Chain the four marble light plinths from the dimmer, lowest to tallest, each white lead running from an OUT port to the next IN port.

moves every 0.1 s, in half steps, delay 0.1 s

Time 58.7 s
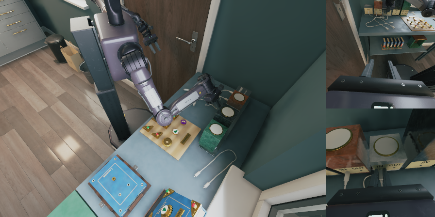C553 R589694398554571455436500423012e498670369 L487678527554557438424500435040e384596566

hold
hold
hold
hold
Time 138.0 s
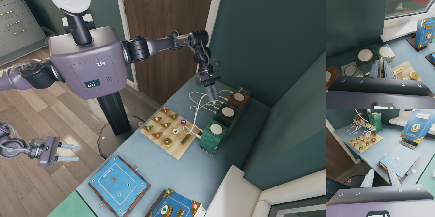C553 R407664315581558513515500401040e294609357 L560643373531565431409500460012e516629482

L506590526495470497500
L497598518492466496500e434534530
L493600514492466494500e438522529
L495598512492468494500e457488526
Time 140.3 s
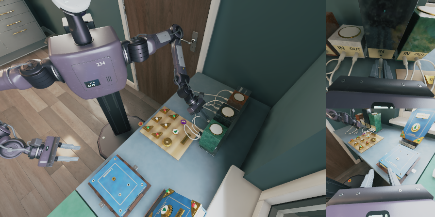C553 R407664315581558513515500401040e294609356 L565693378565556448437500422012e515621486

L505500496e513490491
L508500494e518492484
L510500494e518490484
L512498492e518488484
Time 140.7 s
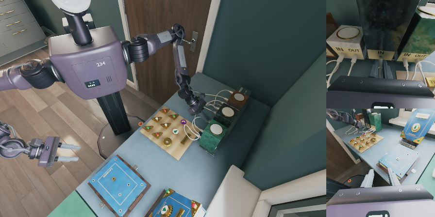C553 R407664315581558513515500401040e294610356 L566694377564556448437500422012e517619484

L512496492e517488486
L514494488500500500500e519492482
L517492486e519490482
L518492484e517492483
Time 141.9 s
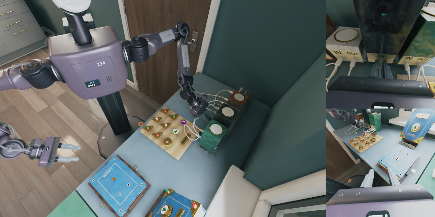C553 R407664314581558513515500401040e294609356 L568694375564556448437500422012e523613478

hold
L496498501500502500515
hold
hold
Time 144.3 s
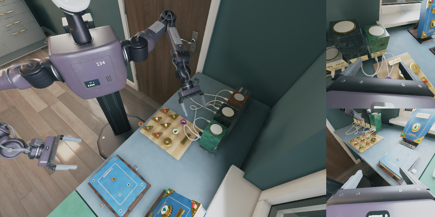C553 R407664315581558513516501401110e294609356 L542667373534564431410500456110e504605494

L498498501500500500500
hold
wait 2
L506502508500498500460
L516506513500496500460
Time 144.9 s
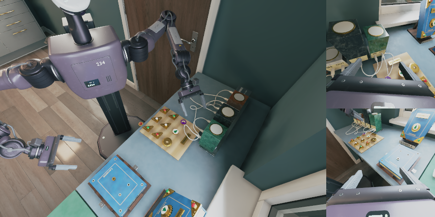C553 R407664315581558513516501401110e294609356 L542667373534564431410500456110e504605494

L529512522499492498460
L541516533496486498460e485508507
L555522543496482498460e482506510
L566528549496480498463e485508507
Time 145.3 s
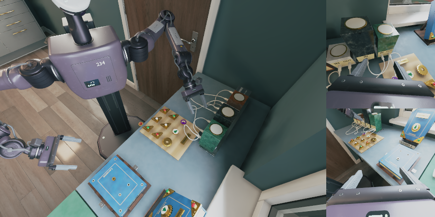C553 R407664315581558513516501401110e294609356 L550670379540563433414500449071e502605495

R500500500 L571532555497478497500e491506505
Re502500499 L572530557497476497500e494508505
L574530556497476497500e497510503
L571532555496478498500
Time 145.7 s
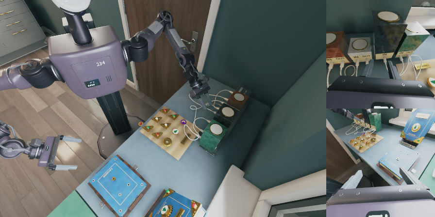C553 R407664315581558513516501401110e294609356 L566677391552561440424500435040e499606496

L564530551496480495500
L554532546497482497500
L541526533499486498500e510514497
L528520524499490498500
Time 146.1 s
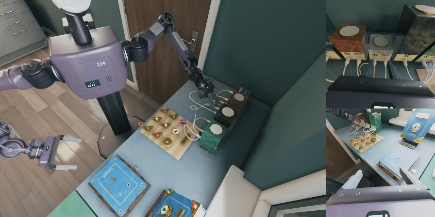C553 R407664315581558513516501401110e294609356 L580684401561558446434500425040e500609496

L514514514499494498500
L505508506
L500504503
hold
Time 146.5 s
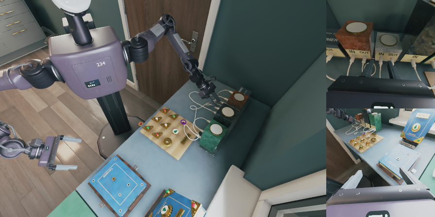C553 R407664315581558513516501401110e294609356 L583688404563557448437500423040e502611495

hold
hold
L499504498500498500495
L499510498502498499487
L500520497
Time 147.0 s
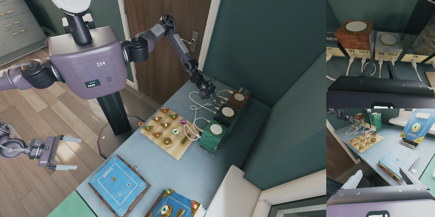C553 R407664315581558513516501401110e294609356 L583688403564557449437500422040e502611495

L502528499
L502528499
L502522499e510510494
L500516500e508514494
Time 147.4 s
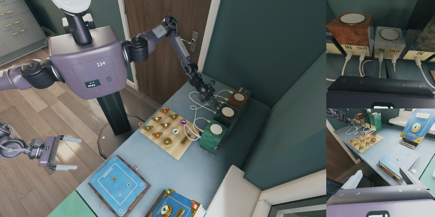C553 R407664315581558513516501401110e294609356 L584694403564557449437500422027e506612493

L498510501
L498504501
hold
hold
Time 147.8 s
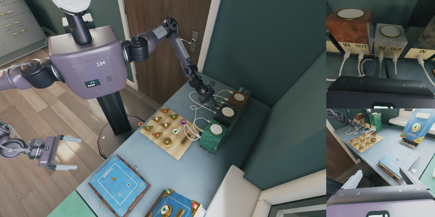C553 R407664315581558513516501401110e294609356 L584696402564557449437500422027e507614492

L498498501500500500473
hold
hold
hold
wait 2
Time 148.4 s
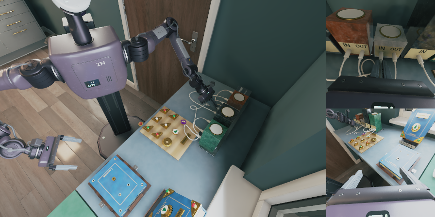C553 R407664315581558513516501401110e294609356 L584696402564557449437500422006e507614492

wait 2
L502496499
L505496493
L511494488
L515492484
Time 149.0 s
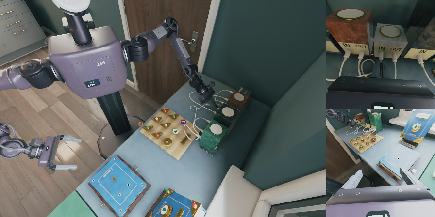C553 R407664315581558513516501401110e294609356 L584696402564558449438501422006e507613492

L519490482
L523490481
L523492481
L520494480
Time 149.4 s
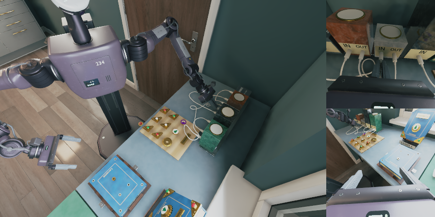C553 R406664315581557513516500401110e294609356 L584696402563560450438501422006e508613491

L509498492
L498502501
R502500499 L497502503
L497502500
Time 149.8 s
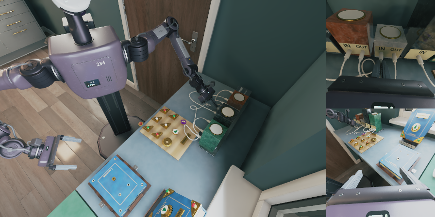C553 R407664315581558513515501401110e294609356 L584696402564557449438501422006e507613492

hold
hold
L497502500500500500521
hold
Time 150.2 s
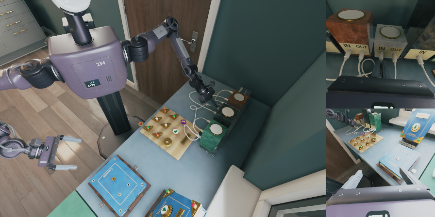C553 R407664315581558513516501401110e294609356 L584696402564557449438501422006e507613492

hold
hold
hold
hold
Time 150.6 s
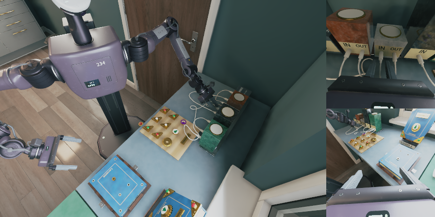C553 R407664315581558513516501401110e294609356 L584697402565557449438501422027e507613492

L498496501
L497492503
L493484504e487498509
L487472509500502500500e475492516
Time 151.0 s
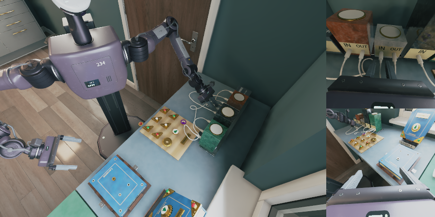C553 R407664315581558513516501401110e294609356 L583696403564557449438501422027e507613492

L478460511500504500540e464484523
Re499502498 L465444511500510500540e453474525
L454434510500516500540e453452519
L446430507500522500540e459416511
